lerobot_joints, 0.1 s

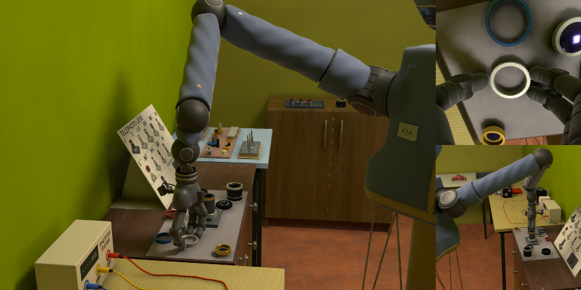R joints -52 137 32 114 -52 13 -60, 693 -363 11, 1 1 -100, -85 -52 -1, 54, tips 0 -39 166, 15 38 167, -15 38 167. Torso joints 577. Base. Camera 1377 703 670, -57 -77 -29, -80 60 -1
{"j1.pos": -52.1, "j2.pos": 137.2, "j3.pos": 31.7, "j4.pos": 114.1, "j5.pos": -51.8, "j6.pos": 12.6, "j7.pos": -59.6, "grip.pos": 36, "thumb_x.pos": 0.0, "thumb_y.pos": -38.8, "thumb_z.pos": 165.7, "index_x.pos": 15.2, "index_y.pos": 37.8, "index_z.pos": 167.2, "middle_x.pos": -15.2, "middle_y.pos": 37.7, "middle_z.pos": 167.3, "t1.pos": 577.0, "forward.pos": 0.0, "left.pos": 0.0, "turn_left.pos": 0.0}

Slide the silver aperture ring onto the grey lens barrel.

{"j1.pos": -52.8, "j2.pos": 137.7, "j3.pos": 31.5, "j4.pos": 113.7, "j5.pos": -51.9, "j6.pos": 12.9, "j7.pos": -59.7, "grip.pos": 23, "thumb_x.pos": 0.0, "thumb_y.pos": -34.9, "thumb_z.pos": 165.4, "index_x.pos": 15.2, "index_y.pos": 33.7, "index_z.pos": 165.6, "middle_x.pos": -15.2, "middle_y.pos": 33.6, "middle_z.pos": 165.7, "t1.pos": 576.6, "forward.pos": 0.0, "left.pos": 0.0, "turn_left.pos": 0.0}
